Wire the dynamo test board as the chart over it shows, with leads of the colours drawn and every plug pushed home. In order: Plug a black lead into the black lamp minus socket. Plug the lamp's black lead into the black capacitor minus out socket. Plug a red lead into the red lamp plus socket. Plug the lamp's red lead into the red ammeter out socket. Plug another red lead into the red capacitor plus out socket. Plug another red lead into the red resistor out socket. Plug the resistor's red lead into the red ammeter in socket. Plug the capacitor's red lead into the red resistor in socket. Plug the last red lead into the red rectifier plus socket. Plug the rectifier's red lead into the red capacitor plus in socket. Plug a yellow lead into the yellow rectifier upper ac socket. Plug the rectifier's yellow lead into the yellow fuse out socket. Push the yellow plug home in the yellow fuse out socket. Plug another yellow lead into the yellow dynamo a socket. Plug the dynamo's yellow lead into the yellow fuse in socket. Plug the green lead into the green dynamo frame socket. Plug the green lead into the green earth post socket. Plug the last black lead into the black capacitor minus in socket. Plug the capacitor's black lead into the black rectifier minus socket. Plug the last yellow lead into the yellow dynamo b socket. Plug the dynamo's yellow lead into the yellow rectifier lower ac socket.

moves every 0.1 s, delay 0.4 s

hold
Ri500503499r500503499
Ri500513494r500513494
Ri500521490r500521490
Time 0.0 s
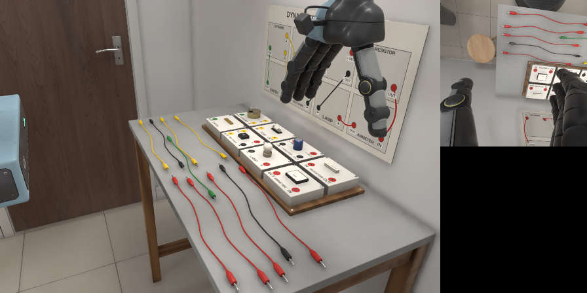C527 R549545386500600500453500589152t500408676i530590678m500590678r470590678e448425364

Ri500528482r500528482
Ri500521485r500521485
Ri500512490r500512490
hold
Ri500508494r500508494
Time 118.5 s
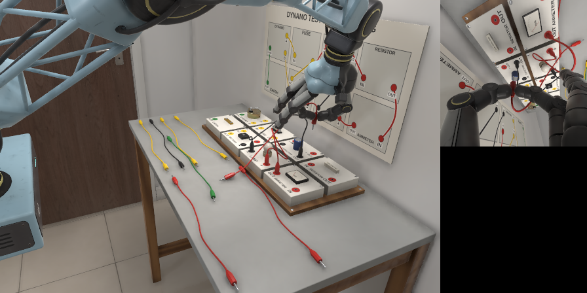C527 R563578453497594535401494509003t500485659i530595676m500512661r470595677e486489347

R500539501
R500530499
R499517500
Rt500509495i500499501m500486492r500499500
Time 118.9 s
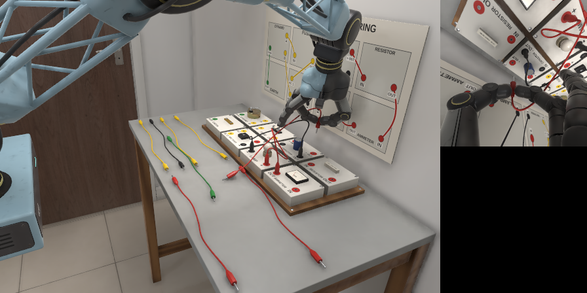C527 R568587462510593534409494542003t500485659i530595676m500512661r470595677e487489355

Rt500506497m500491495
hold
R500500499501500500500t500507496i500501500m500490494r500501499
R500502499504500498500t500509495i500501499m500486492r500502499
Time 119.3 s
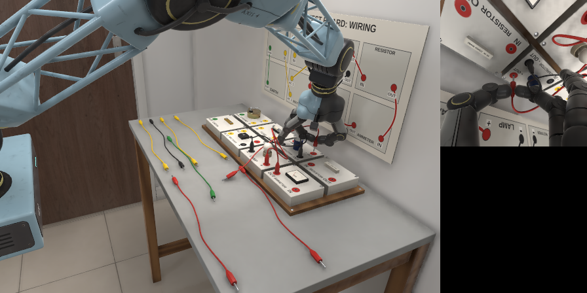C527 R568599462511593534410495543003t500485659i530595676m500512661r470595677e491493356

R500504498508500496500
R500505500507500497500t500510494m500484491r500501500
R501505502
R500505504m500485491
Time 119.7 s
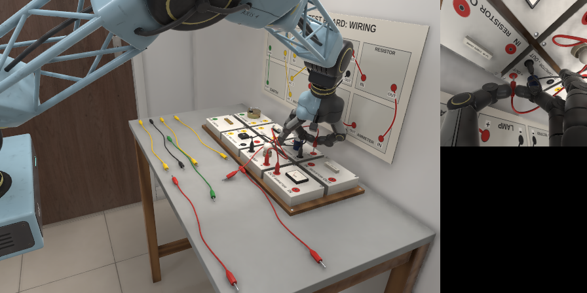C527 R568600462511593534410495543003t500485659i530594677m500511661r470593677e491493356

R499504502
R498503500r500499500
R498504500501500502500
R499505500503500507500
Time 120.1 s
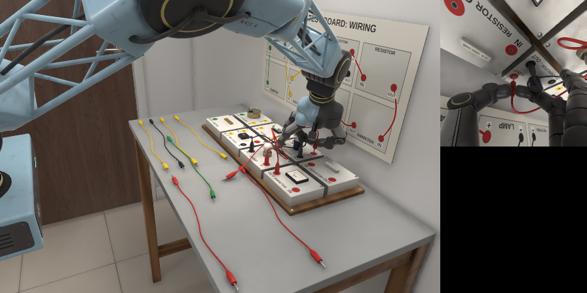C527 R568602462514590542410495543003t500485659i530595676m500511661r470595676e491495351

R500505499505500512500t500511493m500483489
R501505499505500510500t500513492m500480487
R500505500503500505500t500515491m500477485
R499503501t500516490m500475483
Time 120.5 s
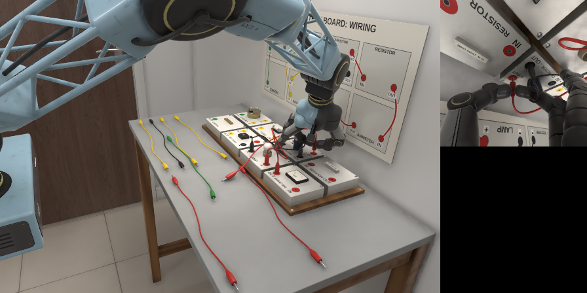C527 R568603463514590542410493543003t500485659i530595676m500511661r470594676e491496351

Rt500518489m500472480
Rt500518488m500471478
hold
Rm500470478
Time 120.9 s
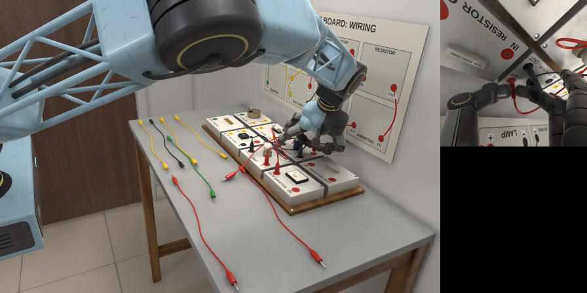C527 R568605463503588547412480542003t500485658i530595676m500512662r470594676e495505347

Rt500520486m500467474
R500502501t500524483m500463468
R500503501t500524482m500462467
R500504500
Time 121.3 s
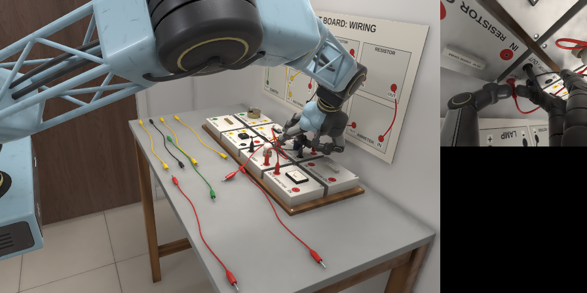C527 R568605463502588547412480542003t500486658i530595676m500512662r470594676e495505347

Rt500524482
R500504501
hold
hold
